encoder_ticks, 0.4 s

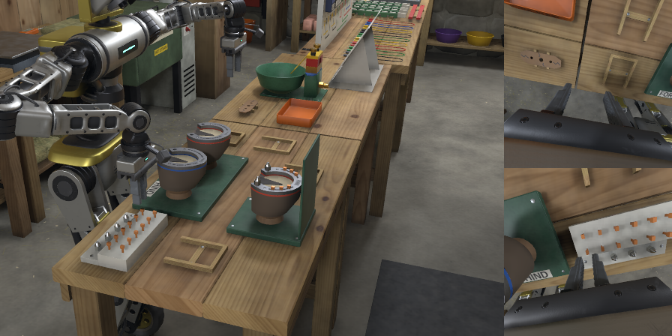R joints 61 88 -78 137 -103 80 53, 275 -315 943, 0 0 -100, -5 -100 0, 17. L joints 134 95 -120 125 -85 103 28, 300 390 1063, 0 0 -100, -7 -100 0, 60. Torso joints 467. Base. Camera 864 -1457 1653, -23 87 -44, 96 27 2
2742,3047,1164,3605,875,2953,2651,17,3567,3128,679,3472,1077,3217,2363,60,467,0,0,2048

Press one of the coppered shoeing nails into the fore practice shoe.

2713,3021,1144,3574,835,2922,2653,17,3567,3128,679,3472,1077,3217,2363,60,467,0,0,2048
